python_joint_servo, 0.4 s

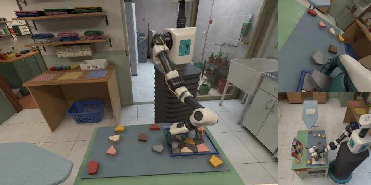R joints 38 -8 48 -37 -108 122, 501 -264 70, -1 0 -100, -52 -86 1, 34, tips 15 22 124, 24 70 125, 7 72 125, -10 42 56, -22 42 51. Torso joints 454. Base. Camera 927 -538 674, -85 17 -49, 23 97 -6
arm.servo_j([0.661, -0.133, 0.838, -0.648, -1.883, 2.132])
arm.gripper.move(0.034)
arm.move_thumb(0.015, 0.022, 0.124)
arm.move_index(0.024, 0.070, 0.125)
arm.move_middle(0.007, 0.072, 0.125)
arm.move_ring(-0.010, 0.042, 0.056)
arm.move_little(-0.022, 0.042, 0.051)
torso.move(0.454)
base.move(0.000, 0.000, 0.000)

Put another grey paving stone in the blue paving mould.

arm.servo_j([0.656, -0.138, 0.849, -0.655, -1.889, 2.131])
arm.gripper.move(0.019)
arm.move_thumb(0.015, 0.033, 0.122)
arm.move_index(0.023, 0.065, 0.124)
arm.move_middle(0.006, 0.064, 0.123)
arm.move_ring(-0.011, 0.042, 0.057)
base.move(-0.028, 0.060, -0.049)
